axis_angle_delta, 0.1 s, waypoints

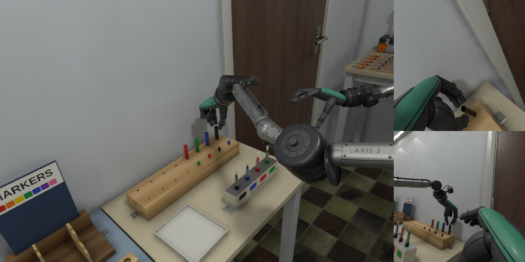R 489 -127 141, 31 79 -53, 69 19 70, 96, tips 15 -12 123, 21 106 124, 4 106 125, -13 107 122, -28 104 102. L 716 75 115, 6 -1 -100, -98 20 -6, 21, tips 15 -29 124, 23 -65 125, 6 -64 126, -10 -40 66, -22 -39 60. Base. Camera 114 709 610, 64 -57 -51, -70 -70 -10

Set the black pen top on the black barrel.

right position: 0.0 0.0 0.0; rotation: -0.71 0.69 -0.15 0.5; thumb: 0.0 0.0 0.0; index: 0.0 0.0 0.0; ring: 0.0 0.0 0.0
left position: 0.2 0.0 -1.4; rotation: 0.28 -0.92 0.29 0.2; gripper: 2.1; thumb: 0.0 0.0 0.0; index: 0.0 0.0 0.0; middle: 0.0 0.0 0.0; ring: 0.0 0.0 0.1; little: 0.0 0.0 0.0
base: 0.0 0.0 0.0
